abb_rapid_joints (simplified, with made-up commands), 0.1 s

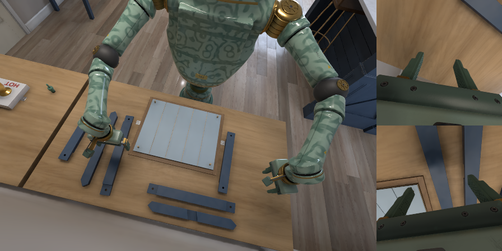R joints 56 30 -47 66 90 -115 56, 558 -291 83, 1 0 -100, 8 -100 0, 110. L joints 80 43 -85 65 112 -98 -23, 564 352 129, 1 0 -100, -96 -26 -1, 62. Torso joints 411. Base. Camera 754 0 794, -46 -1 -89, -21 97 10
T_ROB_R: MoveAbsJ [56.4,29.9,-46.7,66.1,90.3,-115.4,55.7], v10, fine, tool0;
T_ROB_R: g_MoveTo 110.0;
T_ROB_L: MoveAbsJ [79.7,42.7,-84.5,64.6,111.9,-97.5,-23.0], v10, fine, tool0;
T_ROB_L: g_MoveTo 62.0;
Set_torso [411.4];
Set_base [0.0,0.0,0.0];

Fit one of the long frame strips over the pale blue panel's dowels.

T_ROB_R: MoveAbsJ [56.0,29.7,-46.7,65.6,89.6,-114.5,55.0], v20, fine, tool0;
Set_base [0.0,0.1,0.0];
